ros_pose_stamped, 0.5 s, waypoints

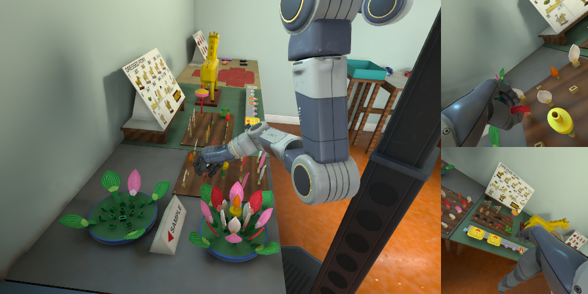R 362 -401 400, 0 0 -100, 91 42 0, 96, tips 15 -12 123, 21 106 124, 4 106 125, -13 107 122, -28 104 102. L 350 197 80, 22 16 -96, -75 -60 -27, 19, tips 15 -30 125, 23 -64 125, 6 -64 125, -10 -40 66, -21 -39 59. Base. Camera -132 666 604, 57 -63 -53, -72 -69 5
right_pose: {position: {x: 0.3623, y: -0.4006, z: 0.4003}, orientation: {x: 0.537, y: 0.843, z: -0.001, w: 0.001}}
right_gripper: {position: 0.0960}
right_thumb: {thumb_x: 0.0150, thumb_y: -0.0121, thumb_z: 0.1231}
right_index: {index_x: 0.0211, index_y: 0.1057, index_z: 0.1242}
right_middle: {middle_x: 0.0040, middle_y: 0.1063, middle_z: 0.1253}
right_ring: {ring_x: -0.0125, ring_y: 0.1067, ring_z: 0.1216}
right_little: {little_x: -0.0281, little_y: 0.1044, little_z: 0.1022}
left_pose: {position: {x: 0.3505, y: 0.1967, z: 0.0804}, orientation: {x: -0.892, y: 0.431, z: -0.062, w: 0.121}}
left_gripper: {position: 0.0191}
left_thumb: {thumb_x: 0.0153, thumb_y: -0.0298, thumb_z: 0.1246}
left_index: {index_x: 0.0233, index_y: -0.0638, index_z: 0.1254}
left_middle: {middle_x: 0.0059, middle_y: -0.0640, middle_z: 0.1251}
left_ring: {ring_x: -0.0098, ring_y: -0.0402, ring_z: 0.0660}
left_little: {little_x: -0.0210, little_y: -0.0394, little_z: 0.0591}
base: {forward: 0.0000, left: 0.0000, turn_left: 0.000}

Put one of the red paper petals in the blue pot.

right_pose: {position: {x: 0.3619, y: -0.4006, z: 0.4005}, orientation: {x: 0.537, y: 0.843, z: 0.000, w: 0.001}}
right_thumb: {thumb_x: 0.0149, thumb_y: -0.0120, thumb_z: 0.1231}
left_pose: {position: {x: 0.3557, y: 0.2009, z: 0.0539}, orientation: {x: -0.893, y: 0.432, z: -0.059, w: 0.115}}
left_thumb: {thumb_x: 0.0154, thumb_y: -0.0296, thumb_z: 0.1246}
left_middle: {middle_x: 0.0058, middle_y: -0.0633, middle_z: 0.1251}
left_ring: {ring_x: -0.0098, ring_y: -0.0402, ring_z: 0.0662}
left_little: {little_x: -0.0215, little_y: -0.0395, little_z: 0.0586}
base: {forward: 0.0000, left: -0.0001, turn_left: 0.000}
